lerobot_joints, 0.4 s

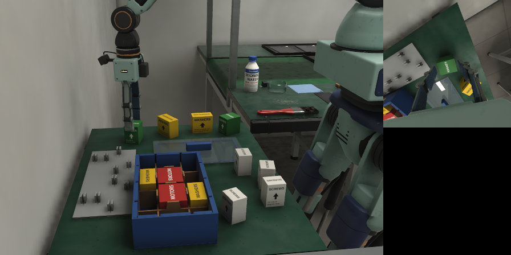R joints 23 62 9 77 -12 43 3, 594 -174 831, 0 0 -100, -22 -97 0, 66. Torso joints 430. Camera 530 823 1217, -10 -92 -39, -99 11 0
{"j1.pos": 22.8, "j2.pos": 61.6, "j3.pos": 9.0, "j4.pos": 76.9, "j5.pos": -11.7, "j6.pos": 42.6, "j7.pos": 3.1, "grip.pos": 48, "t1.pos": 430.4}

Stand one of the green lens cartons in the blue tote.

{"j1.pos": 22.8, "j2.pos": 61.9, "j3.pos": 8.9, "j4.pos": 77.0, "j5.pos": -11.7, "j6.pos": 42.1, "j7.pos": 3.2, "grip.pos": 33, "t1.pos": 430.4}
